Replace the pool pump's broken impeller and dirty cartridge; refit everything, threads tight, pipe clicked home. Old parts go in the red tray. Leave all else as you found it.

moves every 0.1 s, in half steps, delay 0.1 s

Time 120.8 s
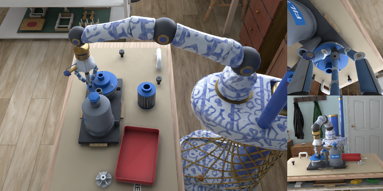C552 R441731455500600500468500595025t500480647i518510647m482510647e521655446

R501500502500414500500t500515492i480488488m520489488
R500500500501396502500t500516492i479488487m521488487
R500500500501390502500i479489488m521488488
R500498500502388499500
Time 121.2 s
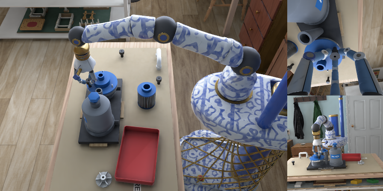C552 R441732455499600500414500551021t500481646i516509646m483510646e522654449

R500498500502388499500
R500498500500388500500i480490489
R500500500500390500500
R500500500502388499500
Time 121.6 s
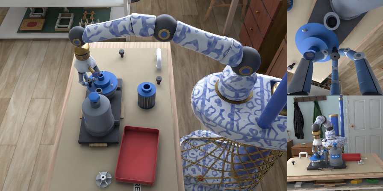C552 R441731455500600500402500479021t500481646i516509646m483510646e522655451

R500500500502388499500
R500500500500388500500
R500500500500388500500
R498500501501390502500
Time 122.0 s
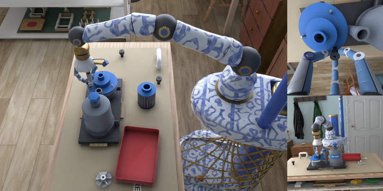C552 R441731455500600500462500407021t500481646i516509646m483510646e522656454

R498500501501388502500
R500498500503388501500
R500498500503390501500i479491489e499506517
R498498501500388500500
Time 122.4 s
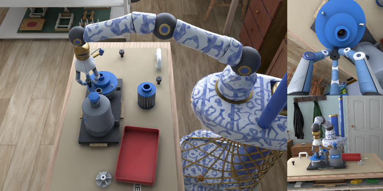C552 R441731455500600500535500406021t500481646i516509646m483510646e522656455

R498500501500386500500
R499500498500390500500
R499500498501406502500
R500500500501424502500
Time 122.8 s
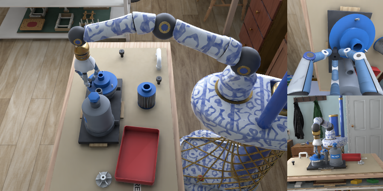C552 R441731455500600500596500473021t500482646i515510646m483510646e522658459

R500496500500456500500
R499494498
R499496498
R500498500
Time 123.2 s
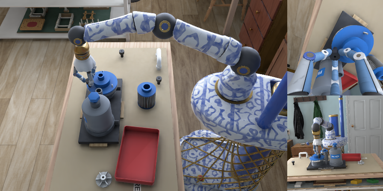C552 R441731455500600500600500500021t500482646i515510646m482510646e522659459

hold
hold
R500478500
R503456501500502500500t500514494i481491490m521489488
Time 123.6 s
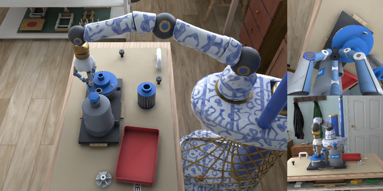C552 R441729455500600500600500500021t500482646i515510646m482510646e522658459

R512438505500514500500e513470508
R525432513500528500500e528450520
R552446525500546500500e549422541
R578468538500560500500
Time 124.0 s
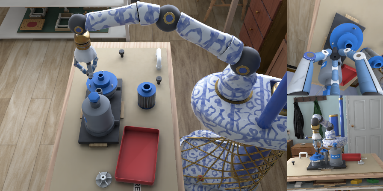C552 R447716458500600500598501479021t500482646i515510646m482510646e528646464

R592490544500566500500
R595506545497568499500
R590524544497566499500
R583538542499564498500
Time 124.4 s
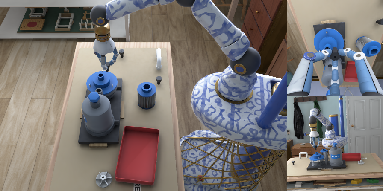C552 R465716467499600500579501438021t500482646i515510646m482510646e542632471

R578552540499564498500
R573560535499564498500
R570566534499564498500
R568568535500564500500
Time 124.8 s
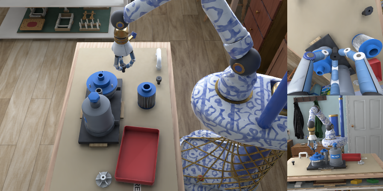C552 R482728475499600500540500408021t500482646i515510646m482510646e552624473

R567568533500562500500
R567568533500562500500
R560562529500556500500
R548554524499546498500
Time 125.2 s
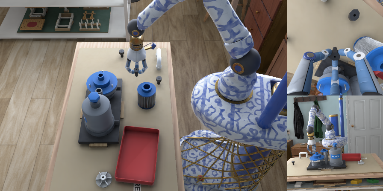C552 R497744483499600500493500400021t500482646i515510646m482510646e554623474

R533552517499530498500
R518550509500516500500
R507540502
R500524500
